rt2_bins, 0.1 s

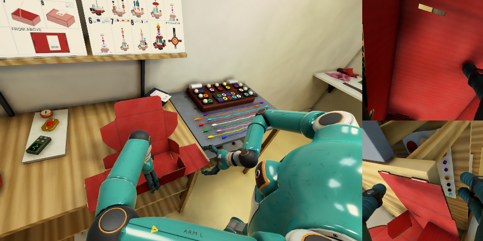R 381 -110 6, 68 0 -74, -61 56 -56, 101, tips 0 -60 146, 12 59 147, -12 58 147. L 508 162 23, -9 -6 -99, 98 -18 -8, 110, tips 0 65 145, 12 -63 147, -12 -63 147. Base. Camera 237 421 701, 39 -64 -66, -76 -63 15

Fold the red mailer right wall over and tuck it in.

0 129 125 134 138 130 117 34 128 128 128 128 128 128 128 128 128 128 128 128 128 128 128 63 128 128 128 128 128 128 128 128 128 128 128 128
